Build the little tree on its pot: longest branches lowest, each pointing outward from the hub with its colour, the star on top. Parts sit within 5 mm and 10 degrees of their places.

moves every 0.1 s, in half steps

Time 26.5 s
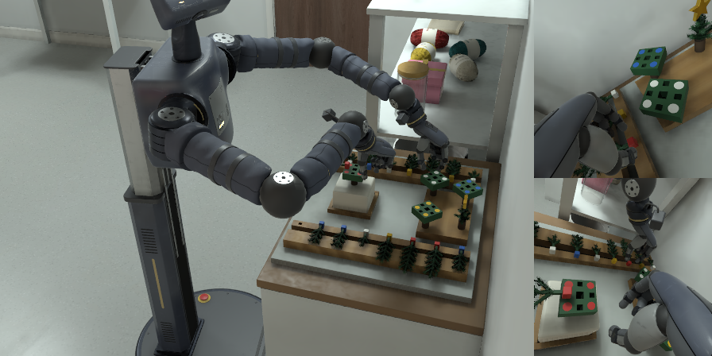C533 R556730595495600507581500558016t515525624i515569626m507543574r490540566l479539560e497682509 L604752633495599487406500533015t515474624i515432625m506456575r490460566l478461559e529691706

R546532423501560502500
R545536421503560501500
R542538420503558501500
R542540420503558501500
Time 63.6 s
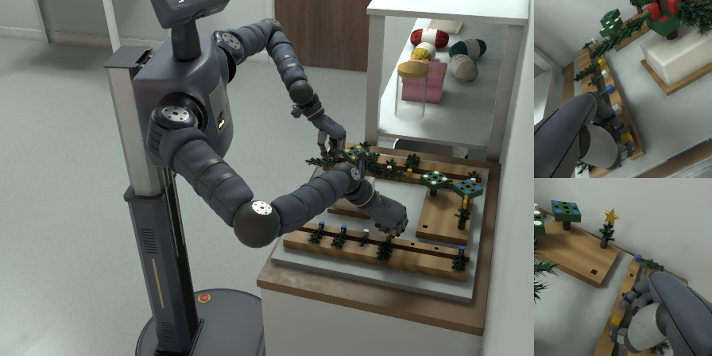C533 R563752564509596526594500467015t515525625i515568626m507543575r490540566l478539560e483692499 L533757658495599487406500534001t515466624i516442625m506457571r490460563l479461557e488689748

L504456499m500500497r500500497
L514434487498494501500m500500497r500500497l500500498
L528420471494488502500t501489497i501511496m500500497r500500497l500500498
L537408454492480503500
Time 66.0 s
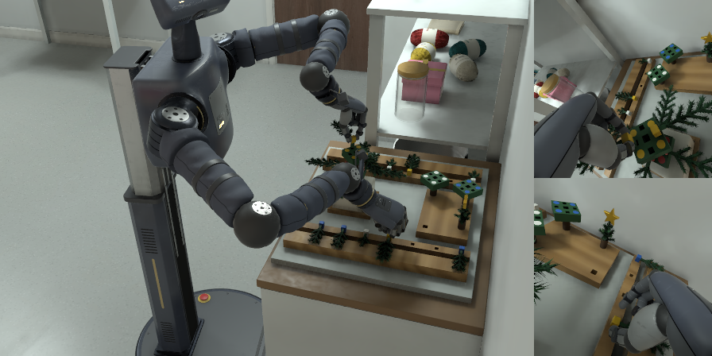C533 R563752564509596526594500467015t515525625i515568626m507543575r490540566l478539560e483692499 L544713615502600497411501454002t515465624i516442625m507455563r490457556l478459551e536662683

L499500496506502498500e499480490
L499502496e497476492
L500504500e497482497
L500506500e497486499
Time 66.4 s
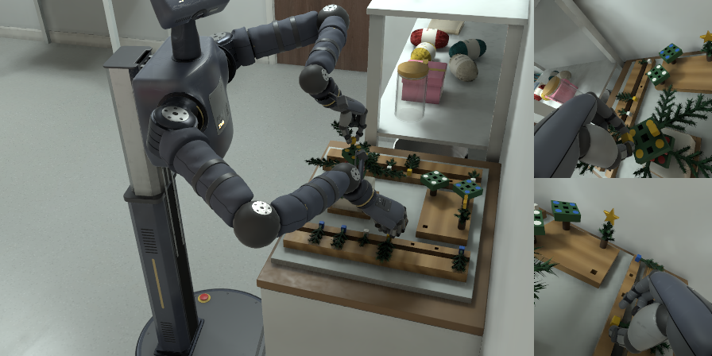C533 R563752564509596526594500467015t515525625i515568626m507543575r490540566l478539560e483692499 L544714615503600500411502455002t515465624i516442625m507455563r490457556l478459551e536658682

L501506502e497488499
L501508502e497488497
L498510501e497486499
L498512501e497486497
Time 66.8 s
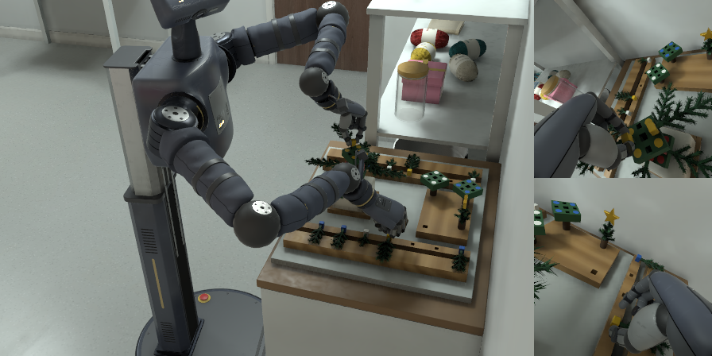C533 R563752564509596526594500467015t515525625i515568626m507543575r490540566l478539560e483692499 L544716615503600500411502454002t515465624i516442625m507455563r490457556l478459551e535655681

L498512501e497486497
L499510503e497488497
L501510502e497488499
Le497492499
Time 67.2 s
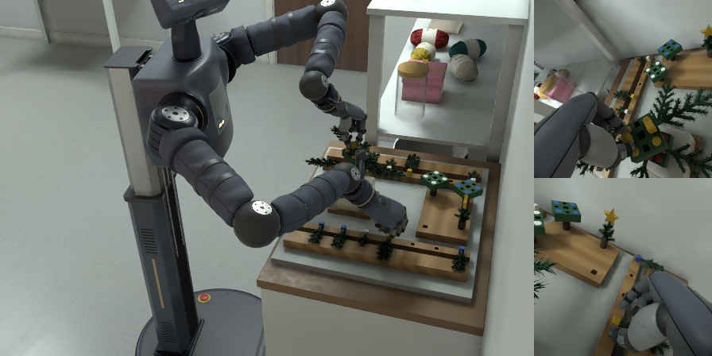C533 R563752564509596526594500467015t515525625i515568626m507543575r490540566l478539560e483692499 L544718615503600500411502454002t515465624i516442625m507455563r490457556l478459551e535652681

hold
hold
hold
Lt501494498i501506498
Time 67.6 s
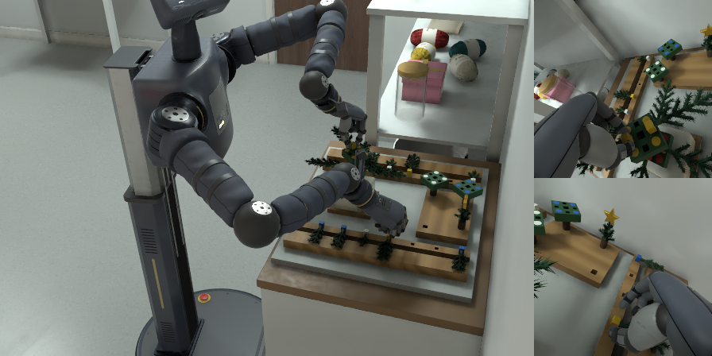C533 R563752564509596526594500467015t515525625i515568626m507543575r490540566l478539560e483692499 L544718615503600500411502454002t515465624i516442625m507455563r490457556l478459551e534652681

Lt499500500i500501500
Lt500502500i500499500
Lt500503500i500497500
Lt501503500i500496500
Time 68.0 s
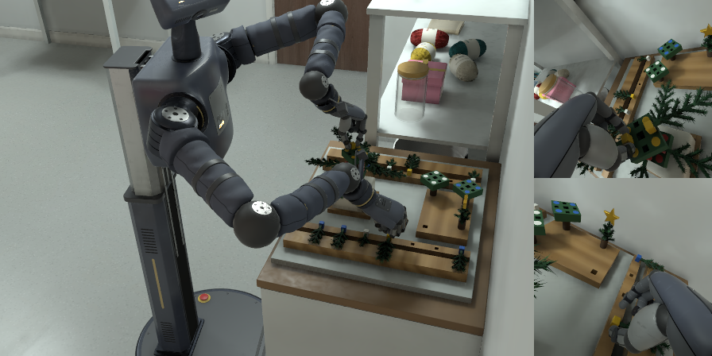C533 R563752564509596526594500467015t515525625i515568626m507543575r490540566l478539560e483692499 L544718615503600500411502454006t514468624i516440625m507455563r490457556l478459551e534652681

Lt500507500i499492500m500500502r500501502l500501501
Lt500506500i499493500m500503504r500503503l501503503
Lm500501507r500502506l500502505
Li500498500m500500504r500501504
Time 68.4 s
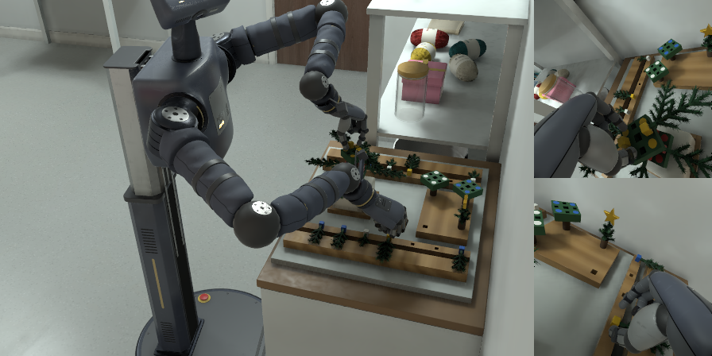C533 R563752564509596526594500467015t515525625i515568626m507543575r490540566l478539560e483692499 L544718615503600500411502454014t514474624i515432625m507457568r490460560l478461555e534652681

Lm500500503r500500503l500500502
Lm500500502r500500502l501500502
Lr500500502
Lm500500502r500500502
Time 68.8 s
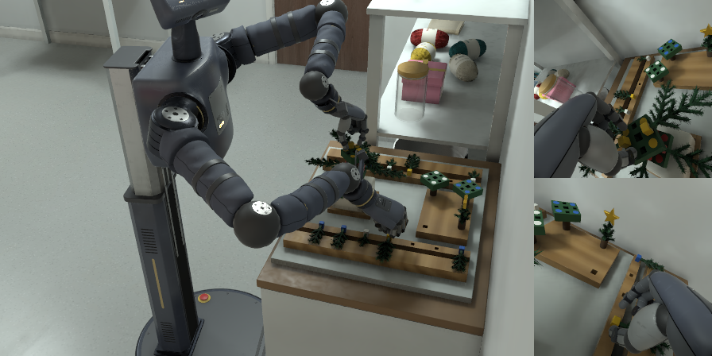C533 R563752564509596526594500467015t515525625i515568626m507543575r490540566l478539560e483692499 L544718615503600500411502454015t514474624i515432625m507457570r490460563l479461557e534652681

L498498501m500500502r500500502l500500502e497488499
L500488500m500500502r500500502e492468501
L500472500500502500500m500500502r500500502e488462502
L513466506500508500500m500500502l500500501e489472523
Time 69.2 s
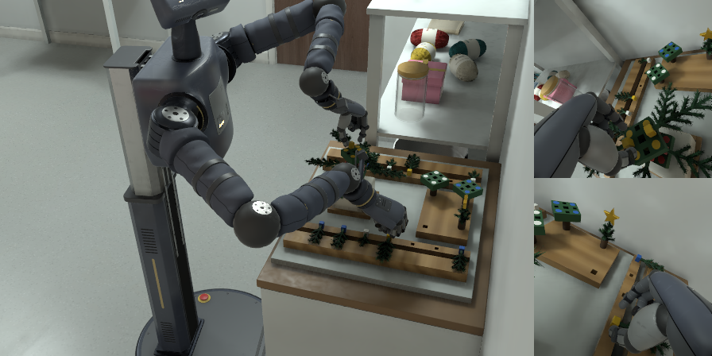C533 R563752564509596526594500467015t515525625i515568626m507543575r490540566l478539560e483692499 L545715615503600500410502456015t514474624i515432625m507457573r490460566l478461559e533647681

L534468518497520499500e488486553
L557484531494532500500m499499501e487504580
L575508540494540500500e489532599
L584534543493542498500
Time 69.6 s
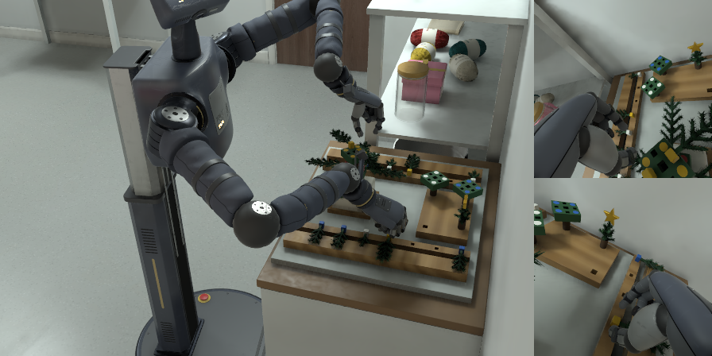C533 R563752564509596526594500467015t515525625i515568626m507543575r490540566l478539560e483692499 L557713622502600495402501478015t514474624i515432626m506457574r490460566l478461559e530648695

L584556543493542498500
L579570541494540500500
L576576537494538500500
L574582536494536500500
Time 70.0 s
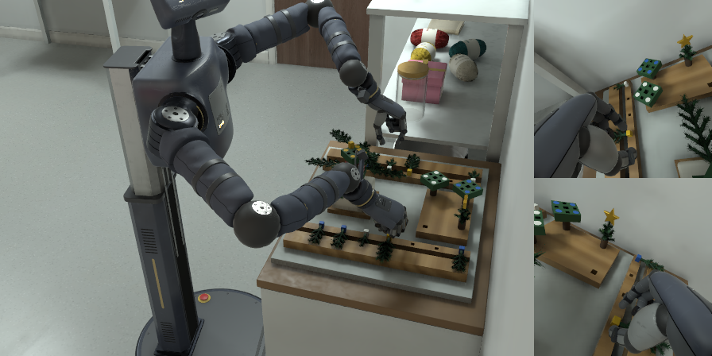C533 R563752564509596526594500467015t515525625i515568626m507543575r490540566l478539560e483692499 L574728630500600491400500507015t514474624i515432626m506457574r490460566l478461559e527660711

L571584535494536500500e490548533
L567586534494534502500e494538519
L560584528494530502500
L545574521496522501500
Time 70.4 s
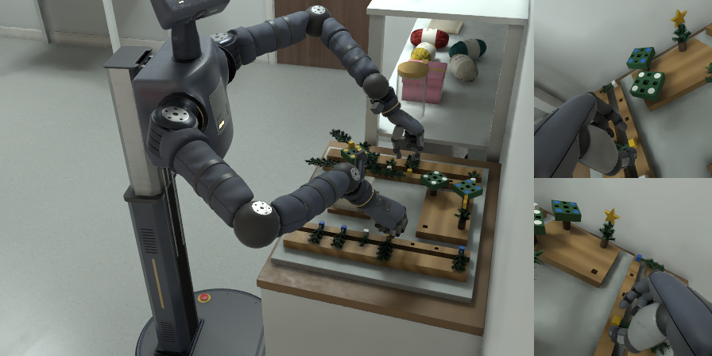C533 R563752564509596526594500467015t515525625i515568626m507543575r490540566l478539560e483692499 L587745637496599488405499530015t514474624i515432626m506457574r490460566l478461559e526669715

L525558512496512499500
L510538505497504499500
L503516501
L500502500500500500500
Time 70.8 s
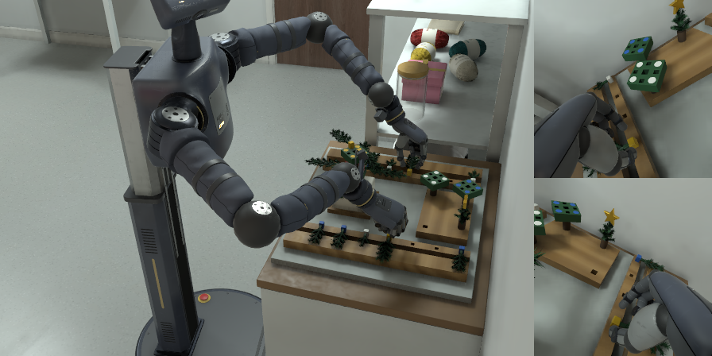C533 R563752564509596526594500467015t515525625i515568626m507543575r490540566l478539560e483692499 L590752638496599487406500533015t514474624i515432626m506457574r490460566l478461559e527674715

hold
hold
L500514500t501495500i500505500
L498526501
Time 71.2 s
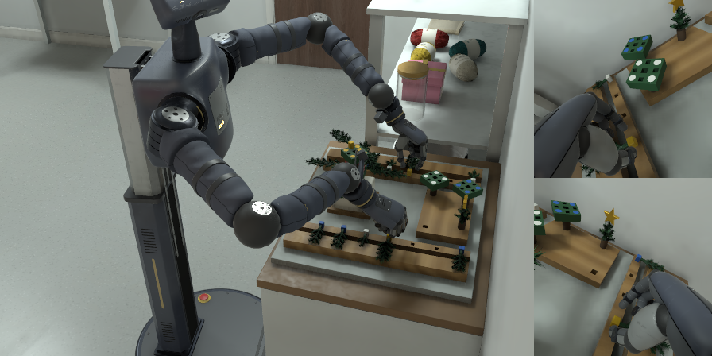C533 R563752564509596526594500467015t515525625i515568626m507543575r490540566l478539560e483692499 L589754638495599487406500533012t515472624i515434626m506457574r490460566l478461559e527674715

L498526501i500505500
L500516500t500496500i500506500
L500510500i500506500
Lt500496500i501506500
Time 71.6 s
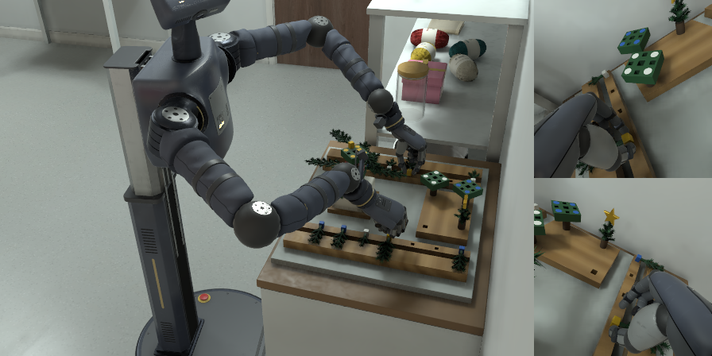C533 R563752564509596526594500467015t515525625i515568626m507543575r490540566l478539560e483692499 L589757638495599487406500533004t515468624i516441626m506456574r490460566l478461559e527677714

Lt500496500i501506500
Lt500498500i500501499
Lt500497499i500506498
Lt500492497i501510496m501500497r500500498l501499498
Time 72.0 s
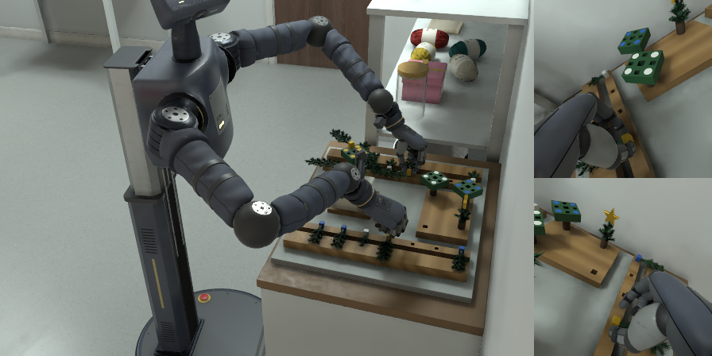C533 R563752564509596526594500467015t515525625i515568626m507543575r490540566l478539560e483692499 L589757638495599487406500533003t515467625i516442626m506456574r490460566l478461559e527677714

Lt501489496i502513496r500500497
L500496500i502512496m500500497l501499497
L500478500t501489497m500500497r500500497e501482502
L497456499500502500500m500500497r500500497l500500498e499470503
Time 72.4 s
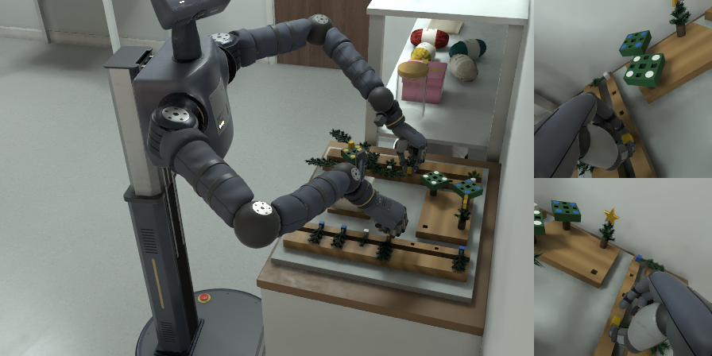C533 R563752564509596526594500467015t515525625i515568626m507543575r490540566l478539560e483692499 L590754638495599487406500533002t515466624i516443626m506456570r490460562l479460556e527676714

L485428493500508500500m500500497r500500497l500500498
L471410482500516500500
L455404473502524499500m500500497r500500497l500499498
L443406464502532499500e486450513
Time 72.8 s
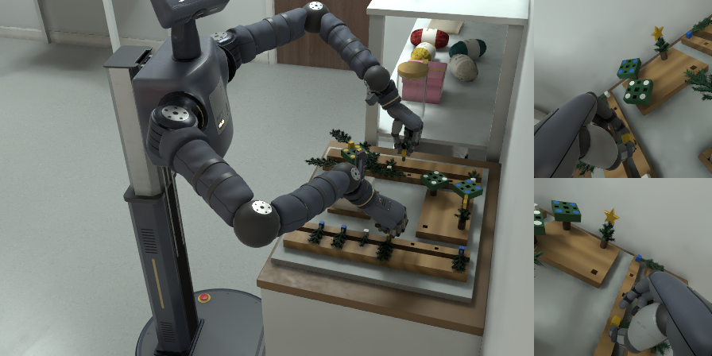C533 R563752564509596526594500467015t515525625i515568626m507543575r490540566l478539560e483692499 L582736634494599488411500546002t515466624i516443626m506456567r490460559l479459554e525667717

L433414459502538499500
L428422457502540499500m500500497r500499498l500499498
L425428454502542499500
L422434451502544499500
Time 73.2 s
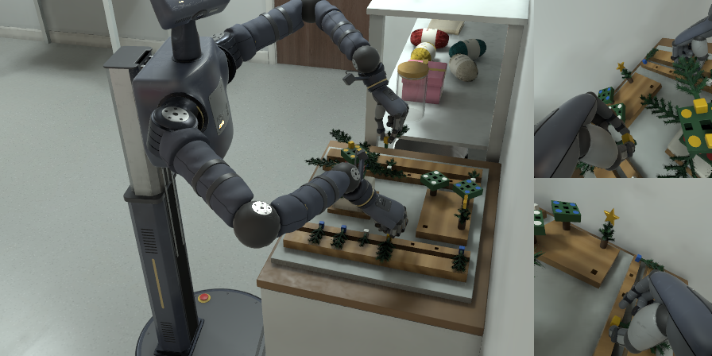C533 R563752564509596526594500467015t515525625i515568626m507543575r490540566l478539560e483692499 L567719624493599492429501570002t515466624i516443626m507456564r490459557l478458552e523659719

L420442451502544499500m500499499r499499499l500500499
L423452452502542499500e504476486
L436470462500534500500e505482484
L454488471500524500500r500498499
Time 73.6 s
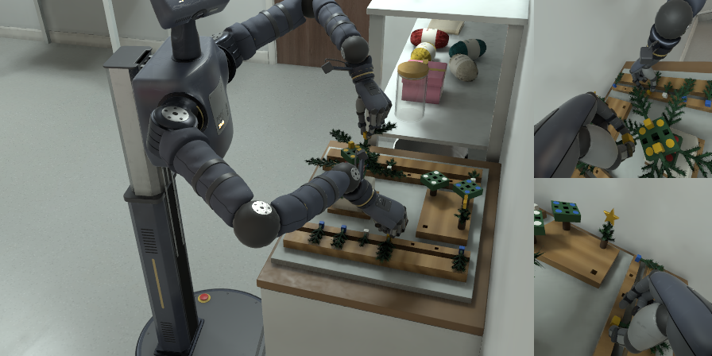C533 R563752564509596526594500467015t515525625i515568626m507543575r490540566l478539560e483692499 L552711615492600495450500587002t515466624i516443626m507455563r490458556l478458551e523654716

L476504485500514500500
L492514496
L500514500
L500510500
